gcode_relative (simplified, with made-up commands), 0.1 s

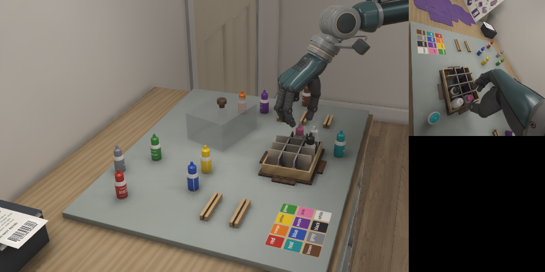R 426 -261 106, -4 2 -100, 70 71 -2, 33, tips 14 23 124, 24 71 125, 7 70 125, -10 40 63, -21 40 55. Base. Camera 222 691 596, 37 -79 -48, -92 -40 -5

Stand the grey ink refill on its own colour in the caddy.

G91 G1 X12.8 Y7.0 Z6.0 A0.0 B0.0 C0.0 S32.9
M100 (ring) 0.1 -0.5 1.3
